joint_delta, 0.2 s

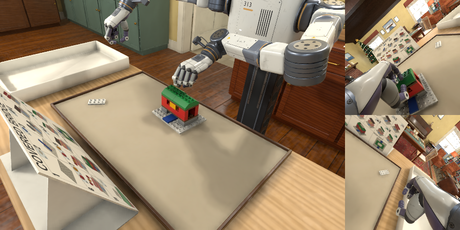R joints 95 82 -88 116 70 -68 42, 517 -389 180, 0 0 -100, 100 -8 0, 8, tips 17 30 107, 18 63 108, 6 44 74, -10 41 66, -22 39 59. L joints 83 14 -101 121 20 -97 104, 488 -47 103, 38 -4 -92, -92 8 -38, 5, tips 18 -32 106, 19 -61 108, 7 -43 72, -10 -40 63, -22 -40 57. Torso joints 650. Base. Camera 1034 448 519, -58 -57 -59, -71 70 3

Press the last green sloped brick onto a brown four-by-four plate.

R500500500500500500500501t500500501i499500500m500500500r500500499l500500499 L487498485495477503506499t500500500i500500500m500500501r500500502l500500501 B500500500
